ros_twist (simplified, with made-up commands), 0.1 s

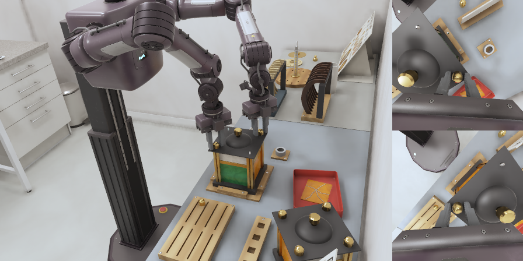R 386 -60 188, 0 0 -100, 67 74 0, 29. L 509 58 189, 1 0 -100, 67 74 1, 29. Base. Camera 805 -986 882, -40 75 -53, 91 40 -11

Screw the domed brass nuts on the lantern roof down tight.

right_twist: {linear: {x: 0.001, y: -0.004, z: 0.009}, angular: {x: 0.00, y: 0.02, z: 0.45}}
right_gripper: {position: 0.010}
left_twist: {linear: {x: 0.000, y: 0.011, z: 0.004}, angular: {x: 0.01, y: 0.01, z: 0.49}}
left_gripper: {position: 0.010}
cmd_vel: {linear: {x: 0.000, y: 0.000}, angular: {z: 0.00}}
